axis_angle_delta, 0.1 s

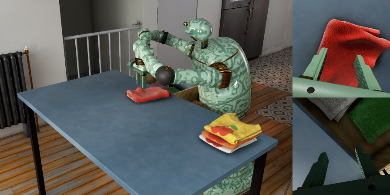R 496 -251 898, 0 -1 -100, -100 -7 1, 49. L 545 60 898, 1 0 -100, 45 -89 0, 50. Base. Camera 672 1763 1553, -8 -91 -40, -100 9 0

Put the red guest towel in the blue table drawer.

right position: -0.2 1.8 0.1; rotation: 0.00 0.00 1.00 9.0
left position: 0.0 0.1 -0.1; rotation: -0.69 -0.10 -0.72 0.7
base: 0.0 0.0 0.0
